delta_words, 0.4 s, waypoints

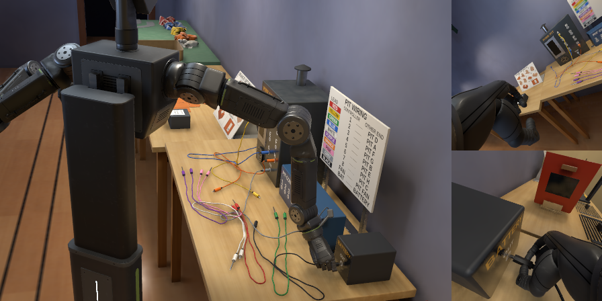R 387 959 1242, 41 89 19, 19 12 -97, 3, tips 15 27 90, 15 48 91, 6 38 52, -8 36 47, -18 35 42. L -552 648 1790, 24 94 24, -68 34 -65, 13, tips 14 -21 90, 14 -57 92, 5 -36 62, -8 -34 55, -18 -33 50. Base. Camera 994, 2 42 91, 100 -5 0

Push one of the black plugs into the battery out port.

R right 4 down 1 away 1 tipaway 0 close 3t500508497i501493496m500500500r500500500l500500500 L right 0 tipaway 0 close 1t500500500i500500500m500500500r500500500l500500500 B500500500
